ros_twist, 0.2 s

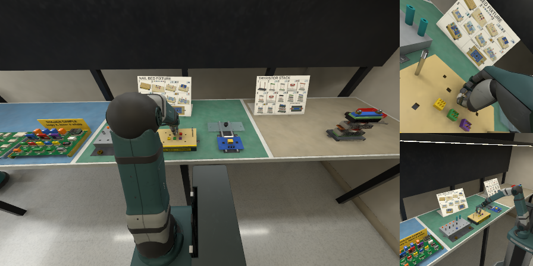R 78 -537 72, 0 0 -100, 1 -100 0, 8, tips 17 35 124, 21 58 125, 5 58 125. Base. Head -92 43. Camera -62 90 648, -2 -73 -68, -100 3 0

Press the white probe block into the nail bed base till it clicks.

twist: {linear: {x: 0.000, y: 0.005, z: -0.033}, angular: {x: 0.00, y: 0.00, z: 0.00}}
gripper: {position: 0.000}
thumb: {thumb_x: 0.000, thumb_y: 0.000, thumb_z: 0.000}
index: {index_x: 0.000, index_y: 0.000, index_z: 0.000}
middle: {middle_x: 0.000, middle_y: 0.000, middle_z: 0.000}
cmd_vel: {linear: {x: 0.000, y: 0.000}, angular: {z: 0.00}}
head: {pan: 0.00, tilt: 0.00}
